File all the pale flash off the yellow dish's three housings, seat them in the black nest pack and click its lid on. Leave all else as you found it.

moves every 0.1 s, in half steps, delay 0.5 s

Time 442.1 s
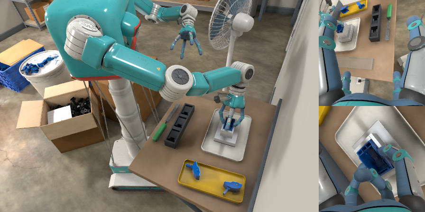C546 R547687392483590459535544583071t500398602i523500626m500483579r478500626e493620382 L509653479488549414405468495126t500573623i573500623m500427623r427500623e467645575

Ri506500499r493500499
Ri501500498r497500498
Ri499500498r499500499
hold
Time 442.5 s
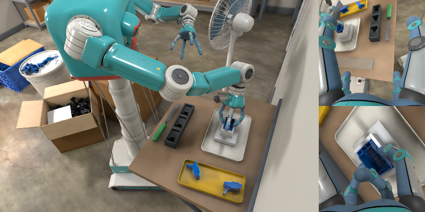C546 R547687392483590460535544583071t500398602i528500626m500483579r473500626e493620382 L509653479488549414405468495126t500573623i573500623m500427623r427500623e467645575

Rr500500499
hold
hold
R499480503 L499508496511494507500t500492500i491500500m500509500r509500500
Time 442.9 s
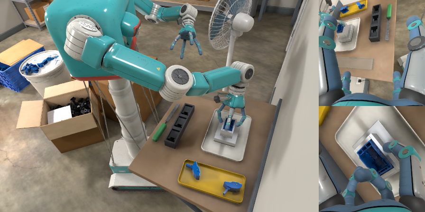C546 R547687392483590460535544583071t500398602i532500625m500483579r468500624e493620382 L509653479488549414405468495126t500573623i573500623m500427623r427500623e467645575

R500462506 L499520492524486513500t500488500i488500500m500512500r512500500
R502454506 L497534486537480520500t500489500i489500500m500511500r511500500
R501460502 L498546484546474526500t500491499i490500499m500510499r510500499
R498474501 L499552481551466528500t500494500i489500500m500511500r511500500
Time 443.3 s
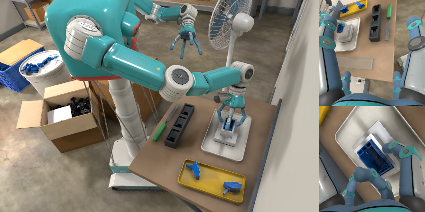C546 R547687392483590460535544583071t500398602i531500624m500483579r469500623e493620382 L509653479488549414405468495126t500573623i573500623m500427623r427500623e467645575

R498490501 L499552479552462526500t500495500i489500500m500511500r511500500
L499552479553460521500t500495500i488500500m500512500r512500500e537496439
L499552481551458517500t500494500i488500500m500512500r512500500e532500431
L499552479550454514500t500492500i488500500m500512500r512500500e528500426
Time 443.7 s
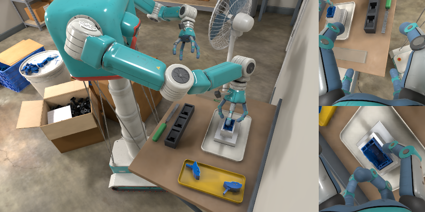C546 R548679393484590460535544583071t500398602i531500624m500483579r468500623e494617380 L509661477491567427413459473105t500560623i559500623m500441623r441500623e473642572

L499554479550452509500t500491500i495500500m500505500r505500500e524500421
L497552480549454506500t500491500i496500500m500504500r504500500e518502417
L498548482546456502500t500492500
L497536486534464500500t500498500i493500499m500507499r507500499
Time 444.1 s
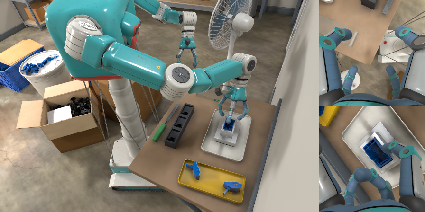C546 R548678393483590460535544583071t500398602i531500624m500483579r468500623e494617380 L509673473495589455433463435085t500553623i546500623m500454623r454500623e482641560

L498526490525474499500t500488497i479500494m500521494r521500494e509492454
L498514494513486500500t500497499i496500499m500504499r504500499e508490476
Lt500499500i505500501m500495501r495500501
hold
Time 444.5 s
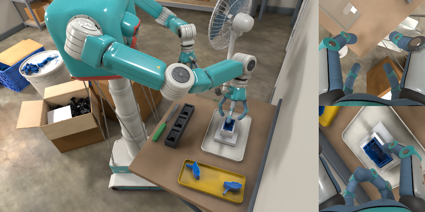C546 R548678393483590460535544583071t500398602i531500624m500483579r468500623e494617380 L509684470499599485458485411069t500543623i540500623m500460623r460500623e485641547

Lt500501501
hold
L498496501
Li501500500m500499500r499500500 B500500498
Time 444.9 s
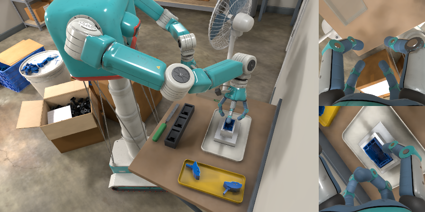C546 R548678393483590460535544583071t500398602i531500624m500483579r468500623e494617380 L510689469500600500473500404054t500537622i531500622m500469622r469500622e487639537

B500500492
B500500482
R497496499 B499500471
R497496497500502500500 B499499462
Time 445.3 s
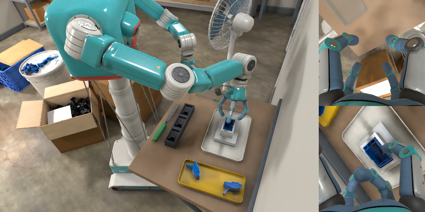C546 R548678393483590460535544583071t500398602i531500624m500483579r468500623e494617380 L510689469500600500473500404061t500538623i537500623m500463623r463500623e487639537

B499497454
R499498498 L499498498 B499496447
B499494440
R497498499 L499498498 B500493434
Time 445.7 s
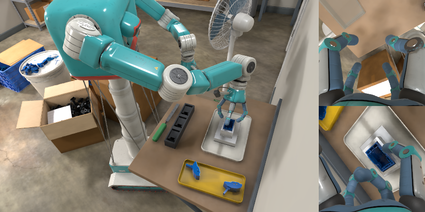C546 R544678388481590460539544581071t500398602i531500624m500483579r468500623e490617377 L510689466500600500468500405062t500538623i537500623m500463623r463500623e490639535

B499490430
R499498498 B498488428
L500498500 B498485425
B498482422
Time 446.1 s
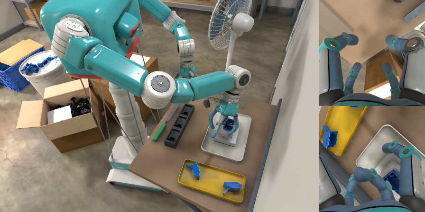C546 R532678374476590463550544575071t500398602i531500624m500483579r468500623e480617371 L508689455500600500457500410062t500538623i537500623m500463623r463500623e496639528

B497480424
L500498500 B496477424
B497474421
R497498499 B498471423
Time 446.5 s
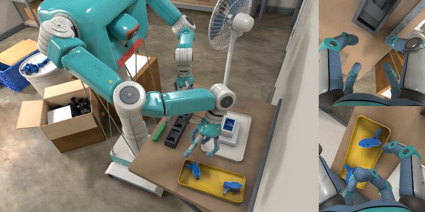C546 R510678354469590469565544562071t500398602i531500624m500483579r468500623e459617362 L504689438500600500438500421062t500538623i537500623m500463623r463500623e508639512

B499468428
B500466432
B501463435
B503461444
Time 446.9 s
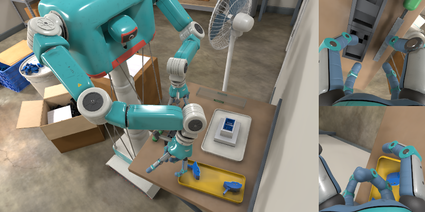C546 R482678338463590477577544546071t500398602i531500624m500483579r468500623e434617358 L496689422500600500422500438062t500538623i537500623m500463623r463500623e517639493

B505459454
R501498497 B505457472
B505455491
R507494506 B504455493
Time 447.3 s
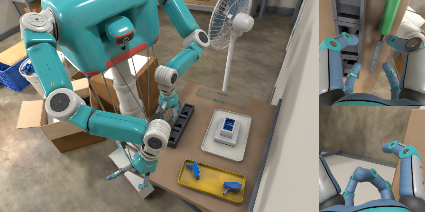C546 R451678330458590486586544527071t500398602i531500624m500483579r468500623e406617361 L483689408500600500409500458062t500538623i537500623m500463623r463500623e520639469

L498496505 B503454495
R496498501
hold
hold
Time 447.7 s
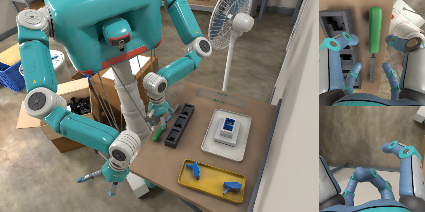C546 R435678326457590492589544516071t500398602i531500624m500483579r468500623e393617364 L476689400500600500405500469062t500538623i537500623m500463623r463500623e520639457

hold
hold
L498512507 B500500500
L497528514500502500500
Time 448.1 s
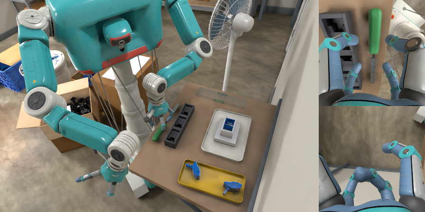C546 R433678327457590492589544515071t500398602i531500624m500483579r468500623e393617364 L476689400500600500405500470062t500538623i537500623m500463623r463500623e521639456

L493540515
R504496505 L498546513
R507498502 L502542510
R503496501 L500532506
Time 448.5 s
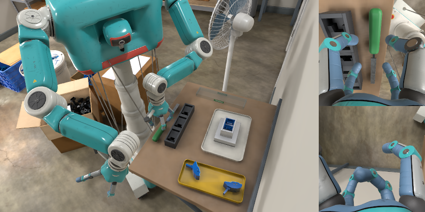C546 R434678327457590492589544515071t500398602i531500624m500483579r468500623e393617364 L476690400500600500405500470062t500538623i537500623m500463623r463500623e521640456

R494496502 L496526501500502500500
L496522499
R496498501 L500512500
hold
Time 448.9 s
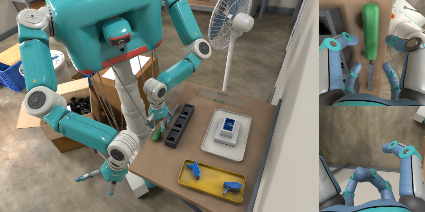C546 R433678327457590492589544515071t500398602i531500624m500483579r468500623e393617364 L475698403500600500404500471062t500538623i537500623m500463623r463500623e520642459

hold
hold
L498498501
hold
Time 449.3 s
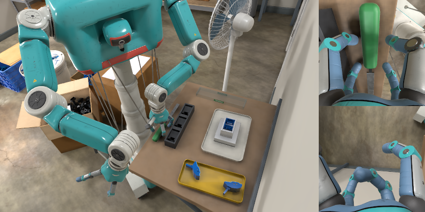C546 R433678327457590492589544515071t500398602i531500624m500483579r468500623e393617364 L475704403500600500404500472062t500538623i537500623m500463623r463500623e519643459

Lt500495500i495500500m500505500r505500500
hold
Lt500495500
Lt500495500i495500500m500505500r505500500
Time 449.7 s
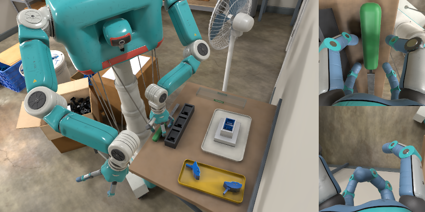C546 R433678327457590492589544515071t500398602i531500624m500483579r468500623e393617364 L475704403500600500404500472062t500538623i537500623m500463623r463500623e519644460

Lt500495500i495500500m500505500r505500500
Lt500495500i495500500m500505500r505500500
Lt500495500i495500500m500505500r505500500
Lt500495500i495500500m500505500r505500500
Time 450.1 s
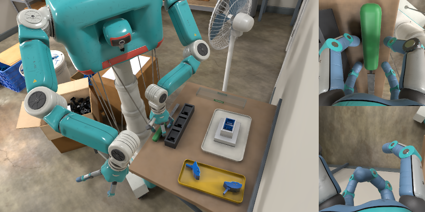C546 R433678327457590492589544515071t500398602i531500624m500483579r468500623e393617364 L475705403500600500404500472053t500533623i533500623m500467623r467500623e519644459

Lt500495500i495500500m500505500r505500500
Lt500501500i501500500m500500501r505500500
Lt500489495i484500494m500515494r515500494
Lt500478489i469500483m500530483r529500484
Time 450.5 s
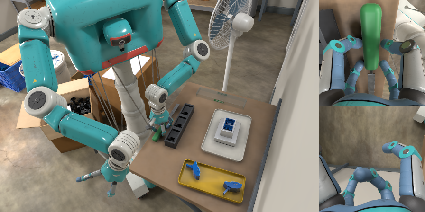C546 R433678327457590492589544515071t500398602i531500624m500483579r468500623e393617364 L475705403500600500404500472042t500527623i528500623m500472623r472500623e519644459

Lt500471482i460500472m500540472r538500473
Lt500473483i462500473
Li463500474m500537474
Lt500474484
